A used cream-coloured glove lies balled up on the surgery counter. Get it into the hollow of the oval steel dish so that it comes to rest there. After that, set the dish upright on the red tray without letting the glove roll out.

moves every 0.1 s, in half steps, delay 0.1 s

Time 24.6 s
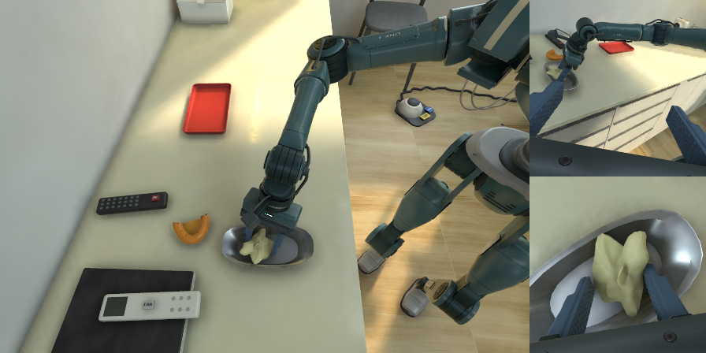C556 R492650306477592467408490537058e532596394 L597584279430525566569499573110e685626236

hold
hold
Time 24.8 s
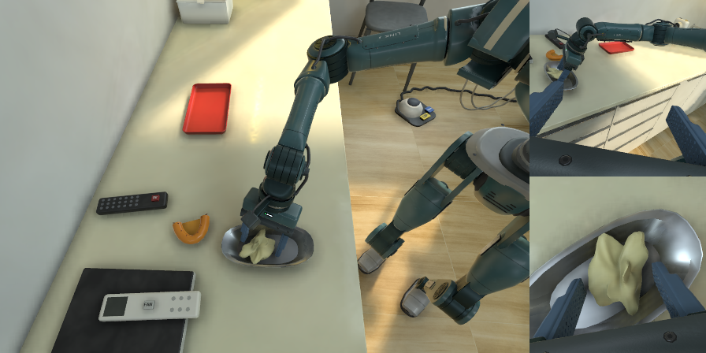C556 R492650306477592467408490537076e532596394 L597584279430525566569499573110e685626236

hold
hold
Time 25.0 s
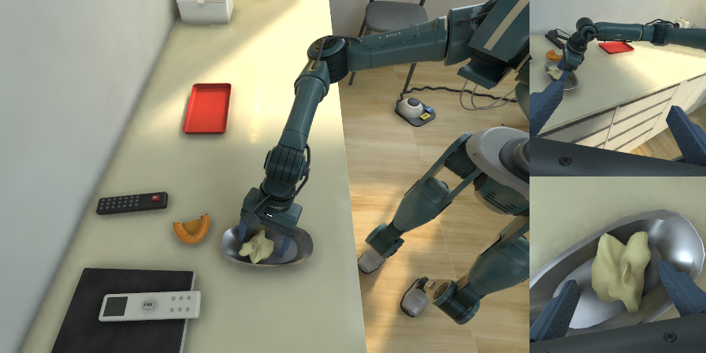C556 R492650306477592467408490537084e532596394 L597584279430525566569499573110e685626236

hold
R500482500
R500462500500502500507
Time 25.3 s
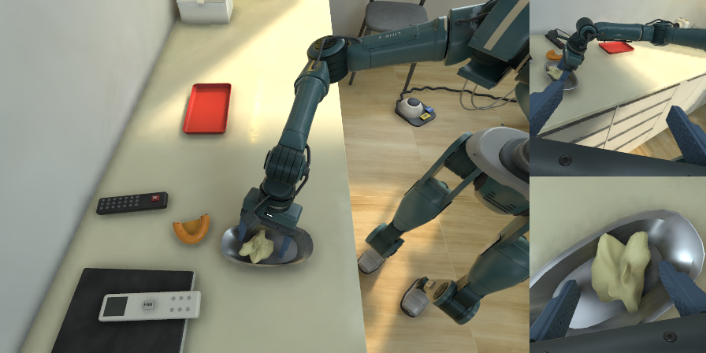C556 R492650306477592467408490537084e532596394 L597584279430525566569499573110e685626236

R501440502498508497500
R502434503495518493460
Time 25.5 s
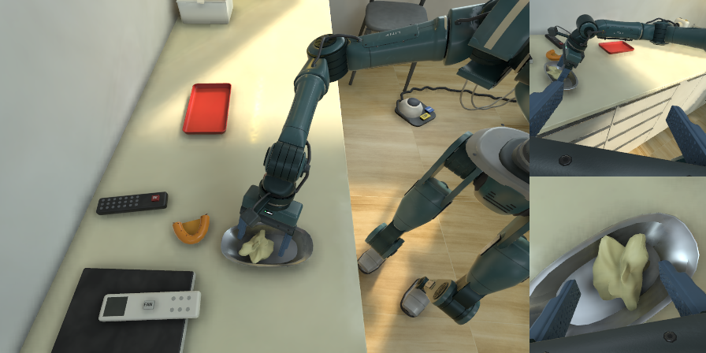C556 R492645306477592468408490538091e531594395 L597584279430525566569499573110e685626236

R507446510491532487460
R510464515486544480460
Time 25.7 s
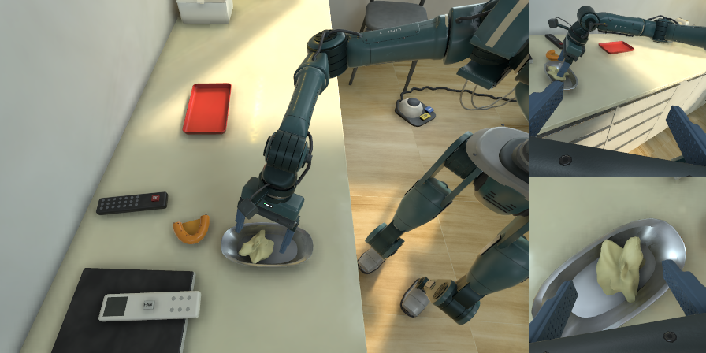C556 R492639307477592467410493543089e531593395 L597584279430525566569499573110e685626236

R518482522485550479460
R522492524485552479460
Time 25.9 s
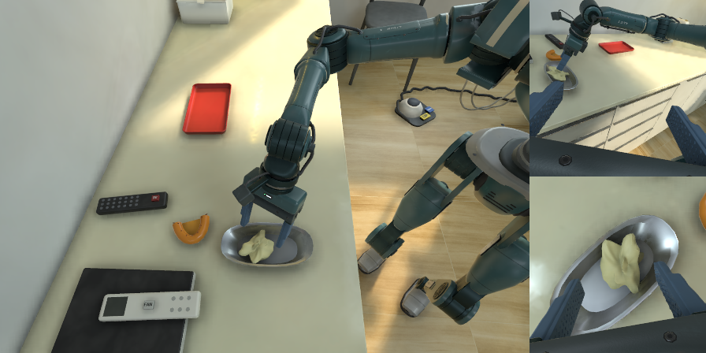C556 R493635308478591466418501557071e531592397 L597584279430525567569499573110e685626236

R523498525485552479464
R523500525484552477500
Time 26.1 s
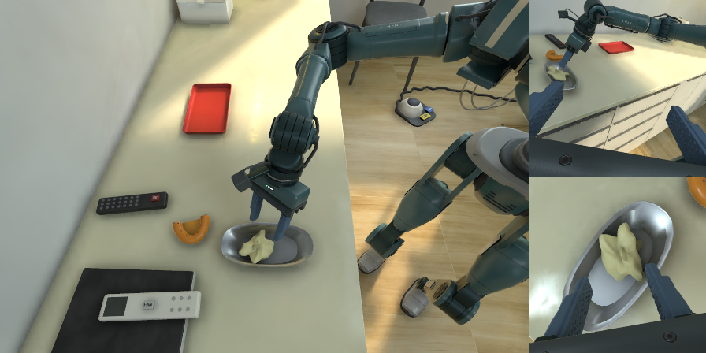C556 R496634311478591466430510571053e532592400 L597584279430525567569499573110e685626236

R523502525485552476500
R523504525485552476500
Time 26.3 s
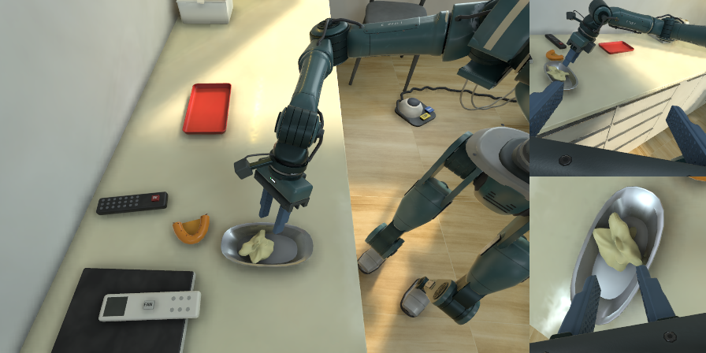C556 R498634313478591464446519582035e533592404 L597584279430525567569499573110e685626236

R523506525485552479500e513490535
R520506525485550479500e513488535
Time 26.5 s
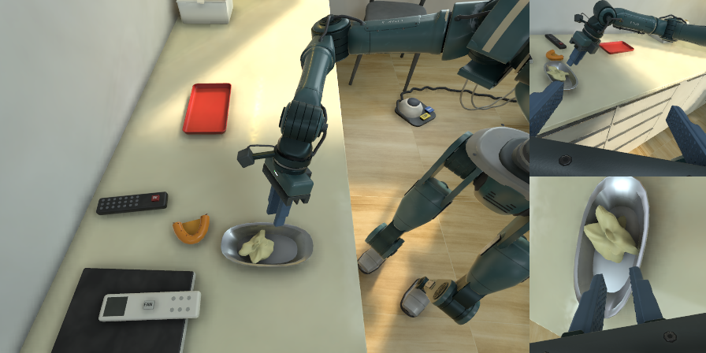C556 R501634317479591463469530590026e535591409 L597584279430525567569499573110e685626236

R518510522486544480500
R513514515488538484500
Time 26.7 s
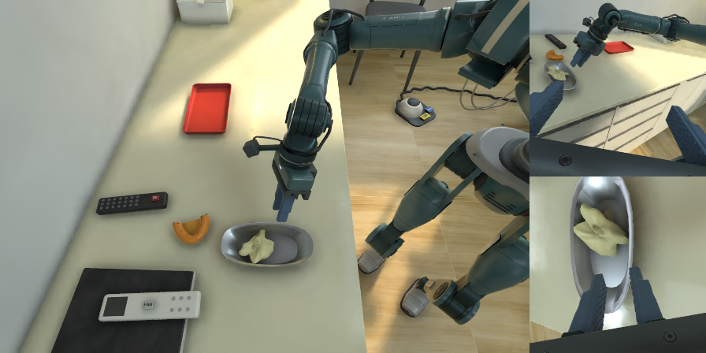C556 R503635319479590462484535592026e536590411 L597584279430525567569499573110e685626236

R509516509494528487500
R505514504496518491500
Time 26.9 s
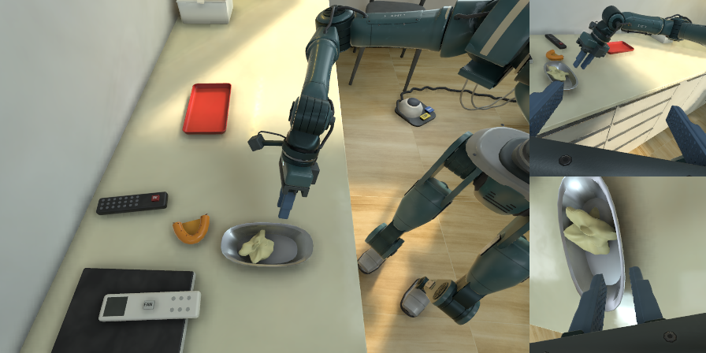C556 R504636320479590462499539592026e537590414 L597584279430525567569499573110e685626236

R502510503497510495500
hold
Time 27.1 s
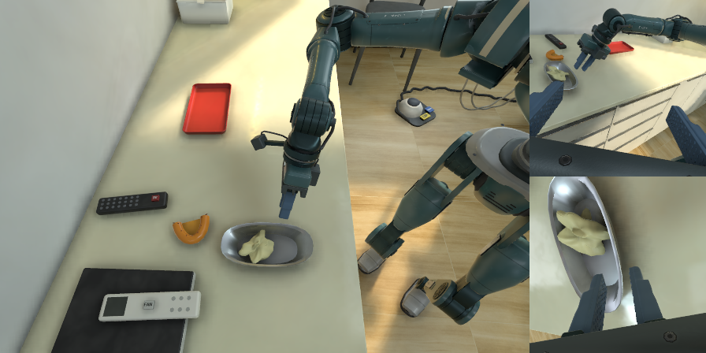C556 R505638321479590462507541591026e537590414 L597584279430525567569499573110e685626236

hold
hold
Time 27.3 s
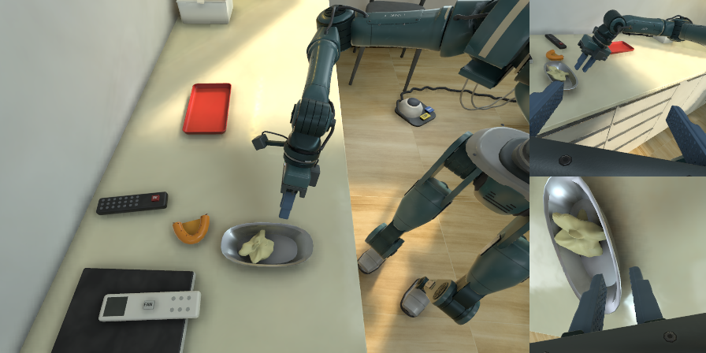C556 R505639321479590461509541591026e537590415 L597584279430525566569499573110e685626236

R496514491
R491528484
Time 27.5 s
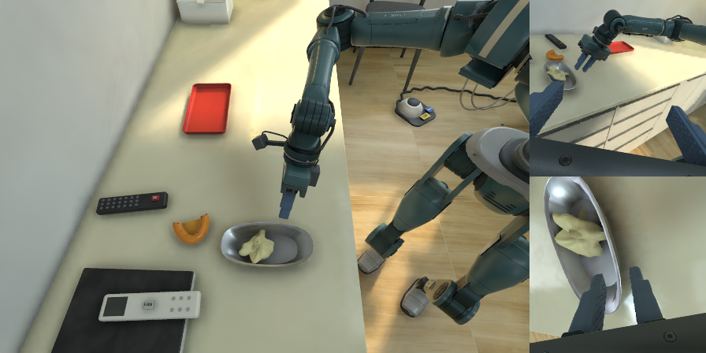C556 R505638321479590461509541591026e537590415 L597584279430525566569499573110e685626236

R489538481
R489540481
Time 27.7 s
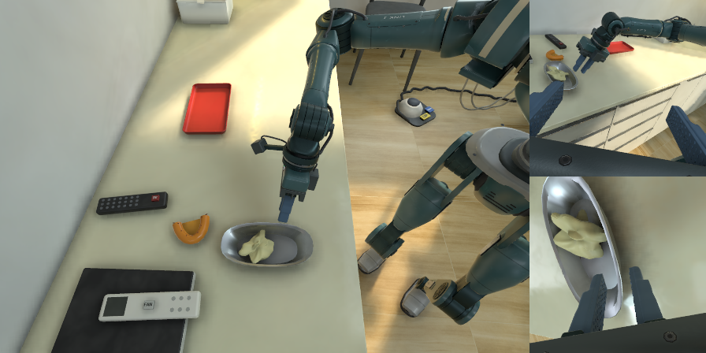C556 R504641320479590461509541591026e537592413 L597584279430525566569499573110e685626236

R491536484
R494528487
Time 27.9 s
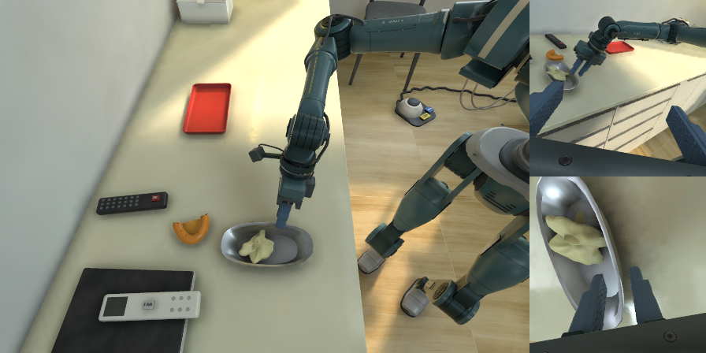C556 R503645318479590461509541591026e537594411 L597584279430525566569499573110e685626236

R497514492
hold
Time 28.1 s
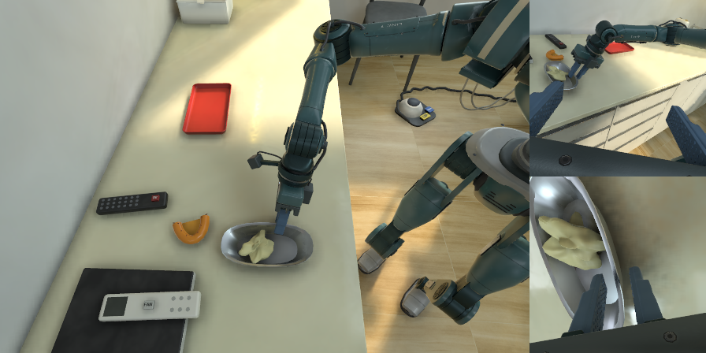C556 R502648316479590461509541591026e536596409 L597584279430525566569499573110e685626236

R500500500
R500500500500500500474
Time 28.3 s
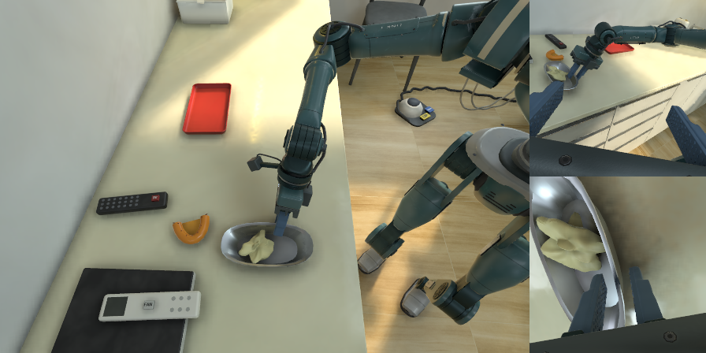C556 R502649316479590461509541591026e536596409 L597584279430525566569499573110e685626236

hold
hold
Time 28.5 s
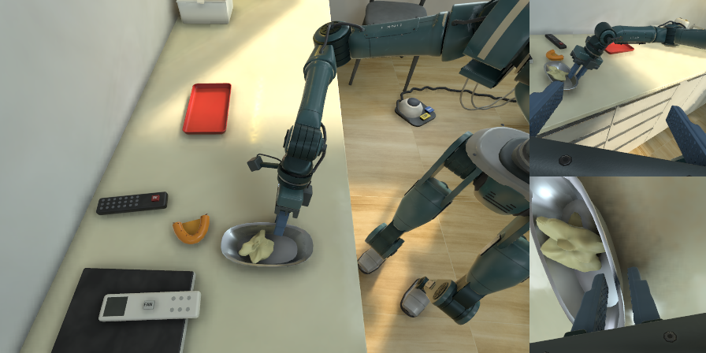C556 R502649316479590461509541591018e536596409 L597584279430525566569499573110e685626236

hold
hold
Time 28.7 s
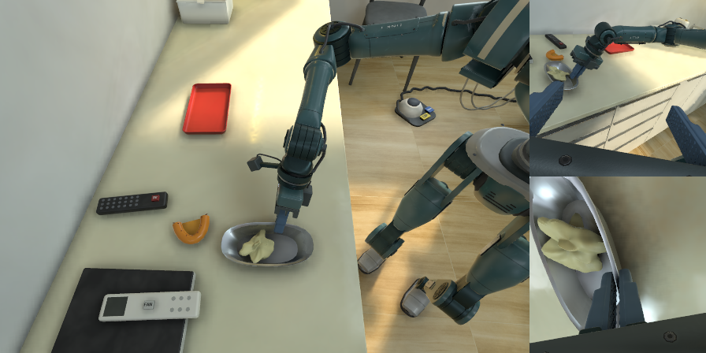C556 R502649316479590461509541591006e536596409 L597584279430525566569499573110e685626236

hold
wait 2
R500484500
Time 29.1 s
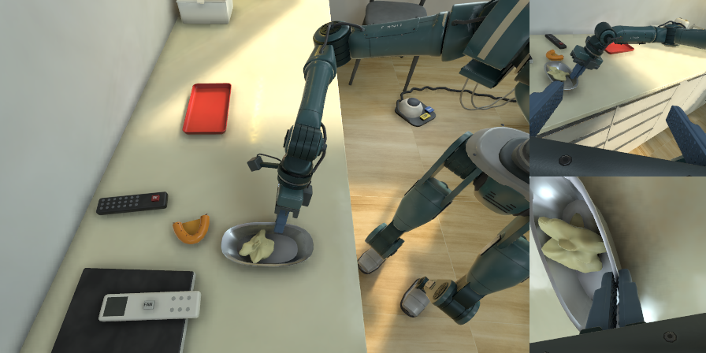C556 R502649316479590461509541591005e536596409 L597584279430525566569499573110e685626236

R498466504500502500500
R492444516500508500500
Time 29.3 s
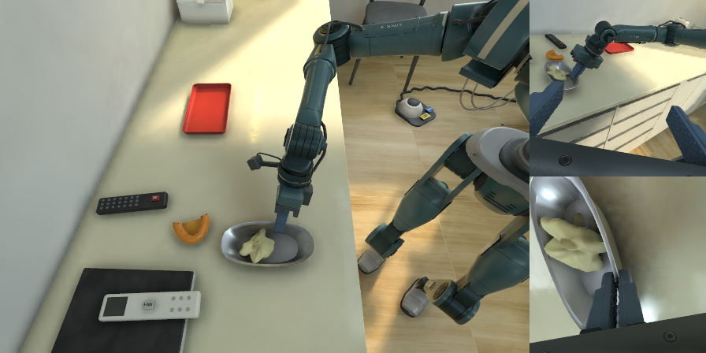C556 R502647316479590461509541591005e536596409 L597584279430525566569499573110e685626236

R485432530500514500500
R475438552498524501500
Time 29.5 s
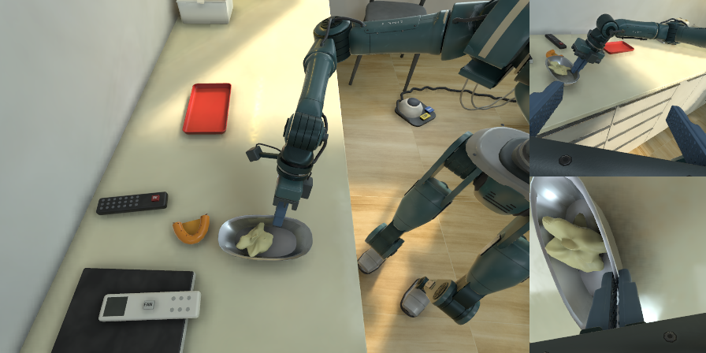C556 R500639319477590462514541590005e536592411 L597584279430525567569499573110e685626236

R467456568500534503500
R462478578498538501500
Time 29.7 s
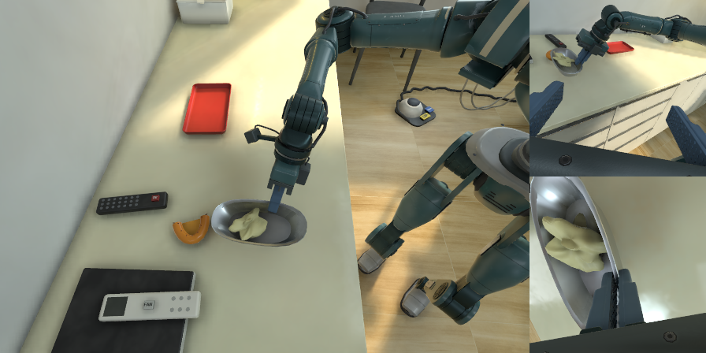C556 R497634326472589465524542588005e538589416 L597584279430525567569499573110e685626236

R460490582500538500500
R460496585500538500500
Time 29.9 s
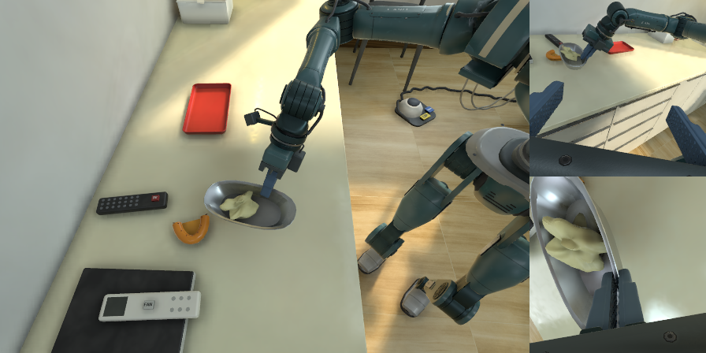C556 R494633332468589468533542584005e539587418 L597584279430525567569499573110e685626236

R461500584500538503500
R460500585500540503500
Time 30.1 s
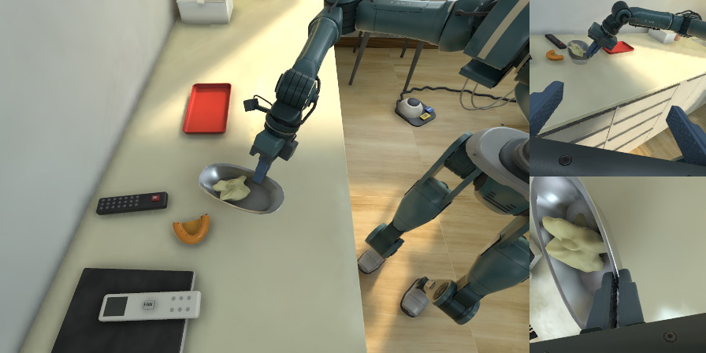C556 R490633341464589473545542579005e541584423 L597584279430525567569499573110e685626236

R461500584500538503500
R461498584498538501500
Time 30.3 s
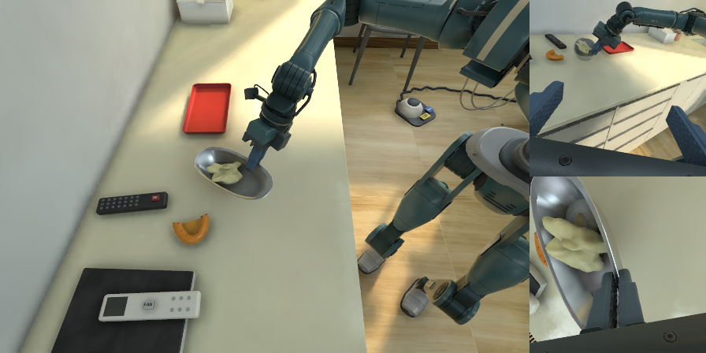C556 R485633350459589478555543571005e544581427 L597584279430525567569499573110e685626236

R462500585500538500500
R462500585500538500500
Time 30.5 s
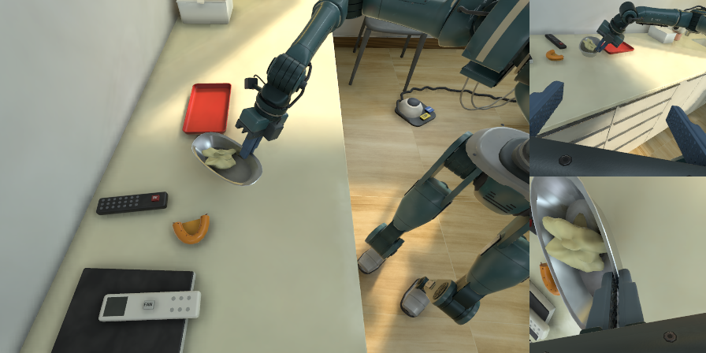C556 R481633359456588483565544563005e546578430 L597584279430525567569499573110e685626236

R462500585500538503500
R464500587500540503500
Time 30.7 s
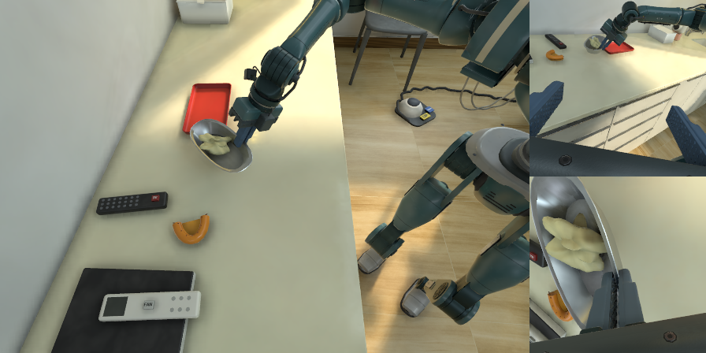C556 R477633368455588489573544553005e548576432 L597584279430525567569499573110e685626236

R462498585500540503500
R462500585500538500500
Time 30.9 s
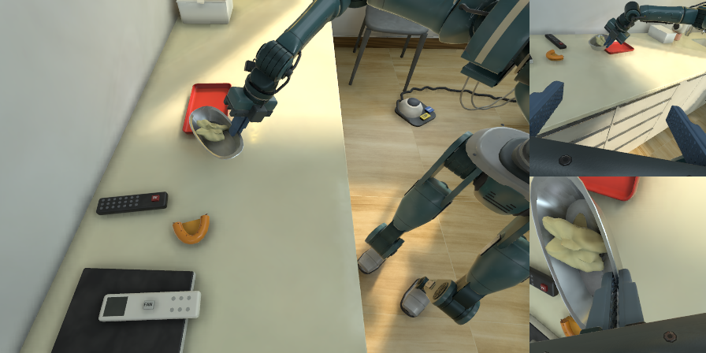C556 R474633377453588496579545542005e549573434 L597584279430525566569499573110e685626236

R462500585500538500500
R465500586500538503500
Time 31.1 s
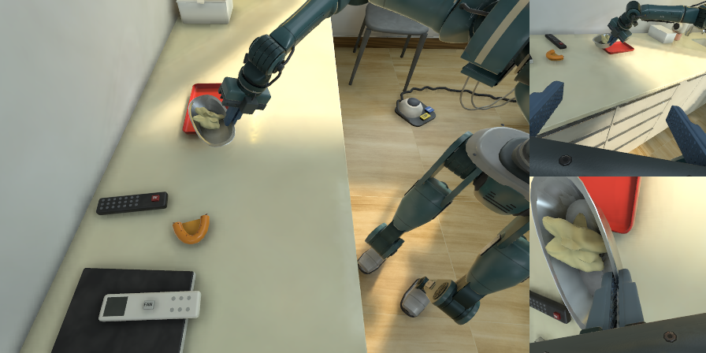C556 R470633386453588502584544530005e550572434 L597584279430525566569499573110e685626236

R465500586500538503500
R465504586500538503500
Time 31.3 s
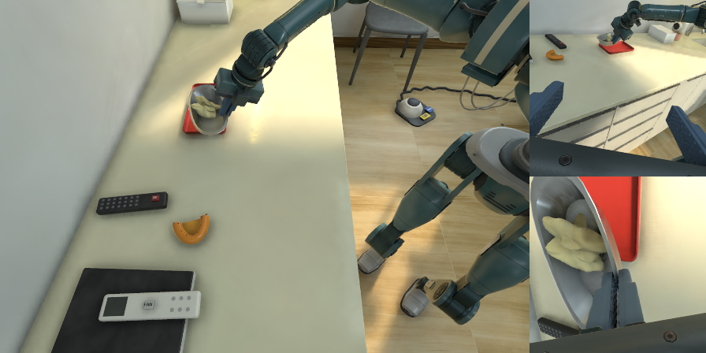C556 R466633395453588509587545518005e551572435 L597584279430525566569499573110e685626236

R466512583501538502500
R470526575501530502500
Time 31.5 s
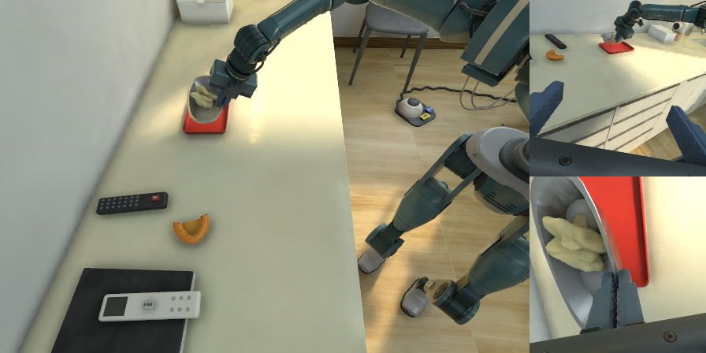C556 R462634404454587515589546505005e550572435 L597584279430525566569499573110e685626236

R475538562500520500500
R483540539500510500500
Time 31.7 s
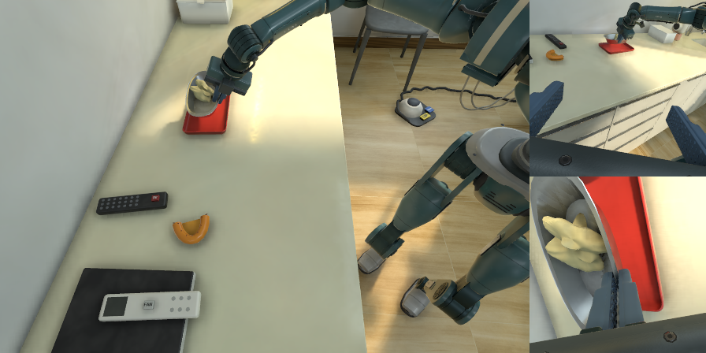C556 R459637412456587520589546496005e549573434 L597584279430525566569499573110e685626236

R493534515
R500520503
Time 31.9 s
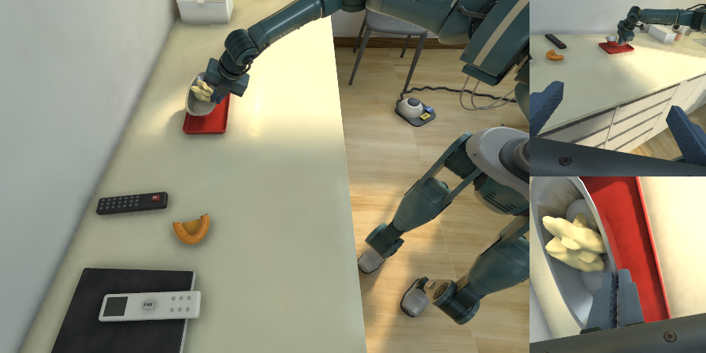C556 R458641415457588521589545494005e548575433 L597584279430525566569499573110e685626236

hold
hold
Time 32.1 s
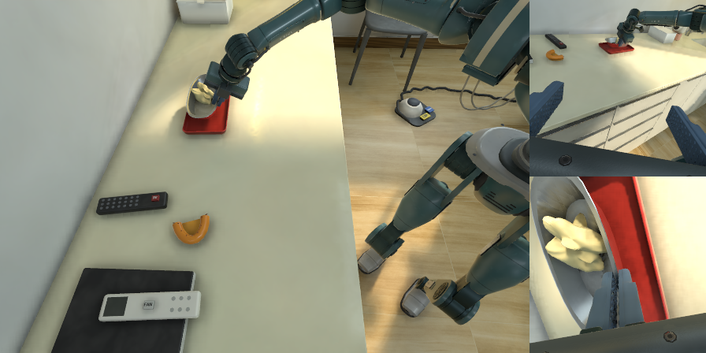C556 R458643415456588521589546494005e548576432 L597584279430525566569499573110e685626236

hold
R500500497
R502504496500502503500
R504508495
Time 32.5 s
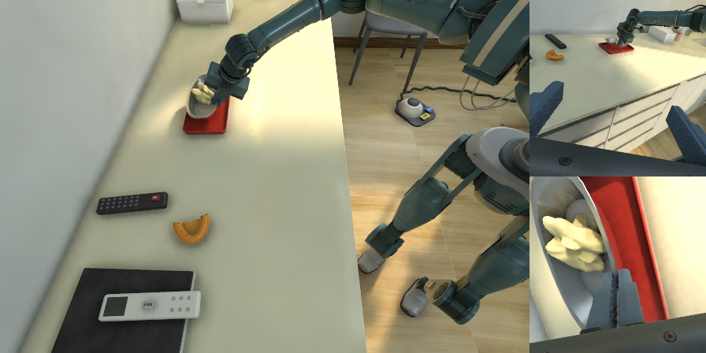C556 R458643415456588521589546494005e548576432 L597584279430525566569499573110e685626236

R504508495
R504508495
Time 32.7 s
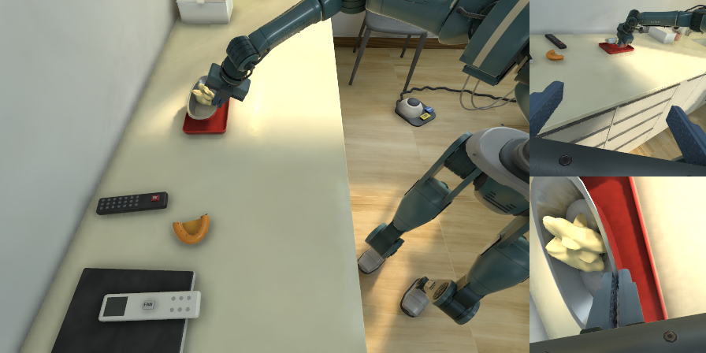C556 R458644414456587521588547493005e548576433 L597584279430525566569499573110e685626236

R504510495
R502512499
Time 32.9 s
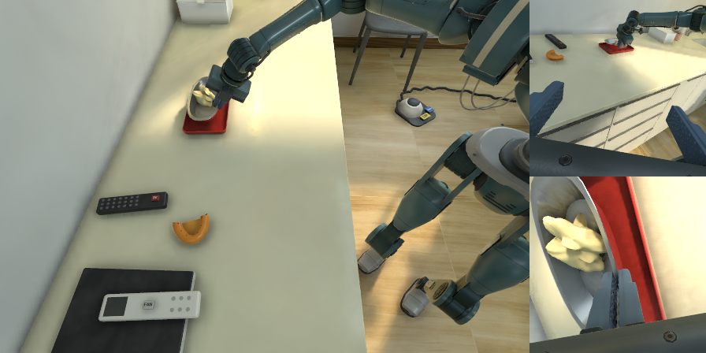C556 R458645414456587521588547493005e548576432 L597584279430525566569499573110e685626236

R500512500
R501512502
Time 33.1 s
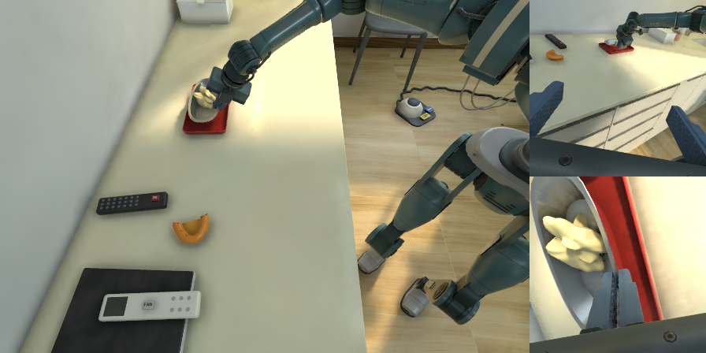C556 R459646414456587521588547493005e548577432 L597584279430525566569499573110e685626236

R500510500
R500510500
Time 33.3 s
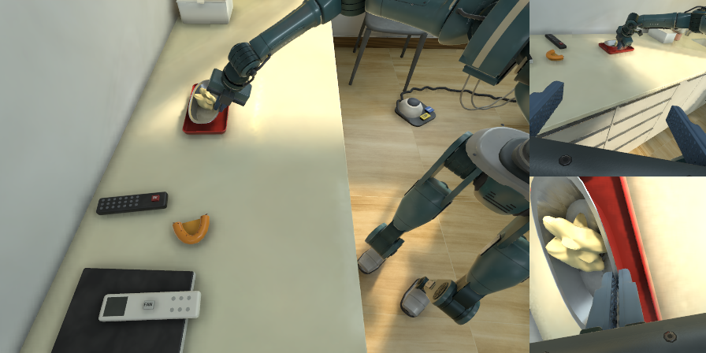C556 R459647414456587521588547493005e548577432 L597584279430525566569499573110e685626236

R500500500500500500500
hold
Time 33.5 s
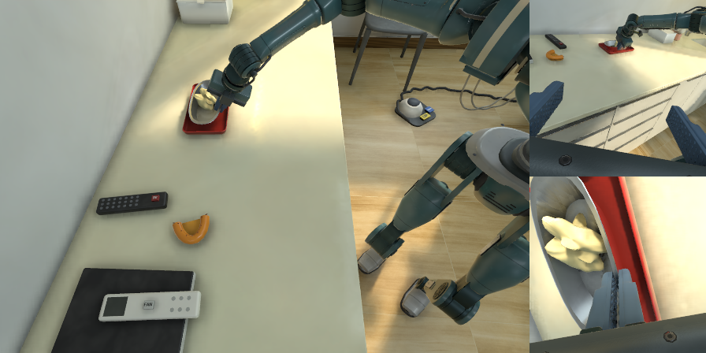C556 R458648414455587521588547493005e548577432 L597584279430525566569499573110e685626236

hold
hold
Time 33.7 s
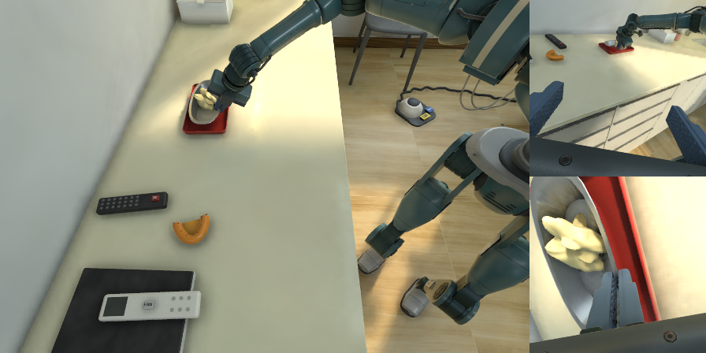C556 R459648414455587521588547493005e548577432 L597584279430525566569499573110e685626236

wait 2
R500500500500500500513
R500500500499500498500
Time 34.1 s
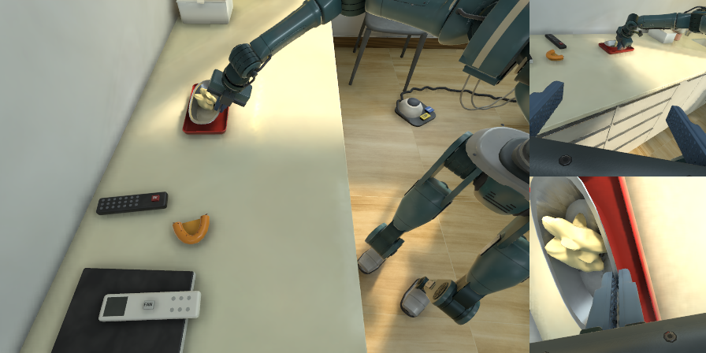C556 R459648414455587521588547493005e548577432 L597584279430525566569499573110e685626236

hold
hold
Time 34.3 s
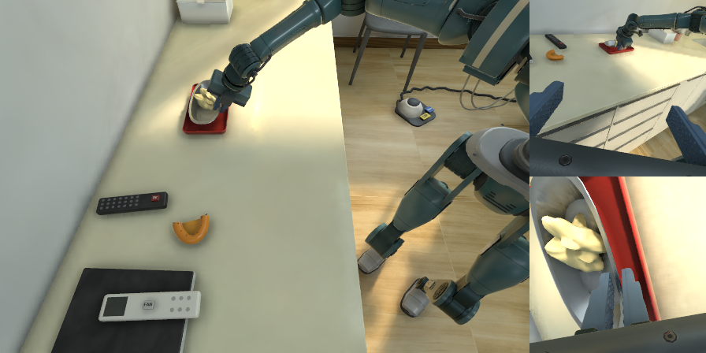C556 R459648414456587521588547493015e548577432 L597584279430525566569499573110e685626236

hold
R503492498
